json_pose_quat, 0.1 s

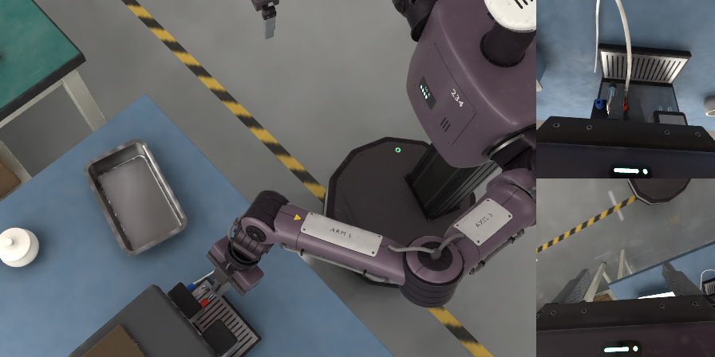R 408 -308 364, 0 0 -100, 0 100 0, 110. L 681 147 121, 47 17 -87, -34 94 0, 5. Base. Camera 675 366 1320, -14 -32 -94, -92 38 1
{"right": {"position": [0.408, -0.308, 0.364], "rotation": [0.001, 0.000, -1.000, -0.001], "gripper": 0.110}, "left": {"position": [0.681, 0.147, 0.121], "rotation": [0.256, -0.165, 0.951, 0.046], "gripper": 0.005}, "base": [0.000, 0.000, 0.000]}

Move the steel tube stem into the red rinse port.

{"right": {"position": [0.409, -0.308, 0.364]}, "left": {"position": [0.682, 0.147, 0.121], "rotation": [0.256, -0.166, 0.951, 0.046], "gripper": 0.000}}
